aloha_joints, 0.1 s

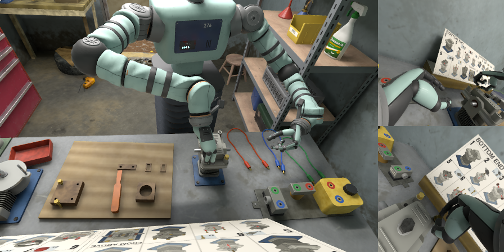R joints 90 51 -86 105 77 -81 109, 546 -106 161, -1 1 -100, 100 -3 -1, 2, tips 16 29 89, 15 49 92, 6 37 57. L joints 34 43 -24 85 130 -50 24, 541 135 157, -20 -95 -26, -98 21 0, 12, tips 13 -22 104, 13 -56 105, 5 -37 62. Torso joints 258. Base. Camera 871 -292 678, -65 24 -72, 29 96 6
[0.586, 0.758, -0.427, 1.487, 2.278, -0.876, 0.415, 0.14, 0.013, -0.022, 0.104, 0.013, -0.056, 0.105, 0.005, -0.037, 0.062, 1.579, 0.896, -1.497, 1.829, 1.342, -1.418, 1.895, 0.02, 0.016, 0.029, 0.089, 0.015, 0.049, 0.092, 0.006, 0.037, 0.057, 0.258, 0.000, 0.000, 0.000]

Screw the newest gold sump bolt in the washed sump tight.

[0.587, 0.757, -0.427, 1.485, 2.278, -0.877, 0.415, 0.15, 0.013, -0.022, 0.104, 0.012, -0.056, 0.105, 0.005, -0.037, 0.063, 1.676, 0.752, -1.583, 1.733, 1.571, -1.773, 2.494, 0.00, 0.016, 0.034, 0.087, 0.017, 0.043, 0.088, 0.006, 0.037, 0.056, 0.258, 0.000, 0.000, 0.000]
